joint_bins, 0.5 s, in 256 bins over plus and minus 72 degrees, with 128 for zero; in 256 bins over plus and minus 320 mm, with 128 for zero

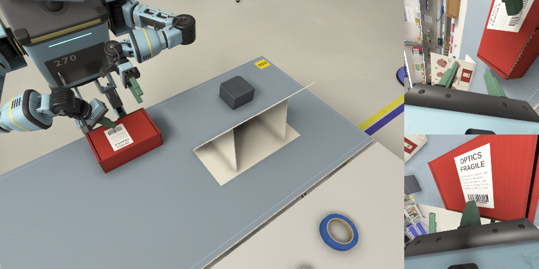R joints 102 30 -71 99 89 -73 65, 519 -19 106, 7 53 -85, 3 -85 -53, 0. L joints 114 36 -93 138 22 -99 7, 501 117 169, 91 -1 -42, -42 0 -91, 60. Torso joints 423. Base. Camera 1236 -95 879, -50 34 -80, 56 83 0

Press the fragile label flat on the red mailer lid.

131 135 133 132 135 122 126 93 128 128 128 128 128 128 128 139 128 128 128 128
